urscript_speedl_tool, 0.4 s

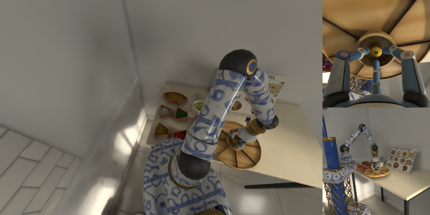R 452 702 246, 0 100 0, 61 0 -80, 36, tips 0 -26 146, 23 13 146, -23 13 146. Base. Camera 775, 0 82 57, 100 0 0

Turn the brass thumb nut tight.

speedl(in_tool([0.000, 0.000, 0.000, 0.00, 0.00, -2.21]), a=5)
rq_move(189)
set_thumb([0.000, 0.000, 0.000])
set_index([0.003, -0.002, 0.003])
set_middle([0.000, 0.000, 0.000])
set_base([0.000, 0.000, 0.000])
